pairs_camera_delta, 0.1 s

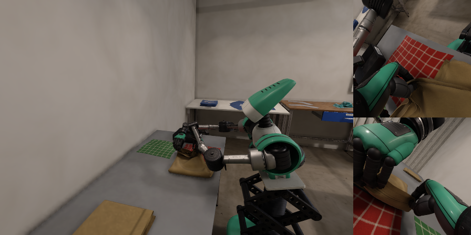R 25 244 1314, -15 97 -21, -29 -25 -92, 0, tips 14 45 121, 16 59 126, 4 58 125, -12 52 122, -28 54 109. L 154 250 1280, -15 98 10, -57 -1 -82, 0, tips 16 -42 123, 16 -58 126, 4 -54 125, -13 -49 122, -28 -51 109. Base. Camera 681, -1 -96 -29

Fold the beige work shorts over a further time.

R: position x=+2 y=+3 z=+6 rotation rx=-3.0 ry=-0.1 rz=+0.6 thumb thumb_x=+5 thumb_y=+23 thumb_z=-12 index index_x=+3 index_y=-21 index_z=-8 middle middle_x=+1 middle_y=-8 middle_z=-4 ring ring_x=+0 ring_y=+0 ring_z=+0 little little_x=+0 little_y=+0 little_z=+0 | L: position x=+2 y=+4 z=+6 rotation rx=-1.1 ry=+5.0 rz=+2.5 thumb thumb_x=+3 thumb_y=-29 thumb_z=-15 index index_x=+3 index_y=+23 index_z=-10 middle middle_x=+1 middle_y=+9 middle_z=-4 ring ring_x=+0 ring_y=+0 ring_z=+0 little little_x=+0 little_y=-1 little_z=+0 | base forward=+0 left=+0 turn_left=+0.0
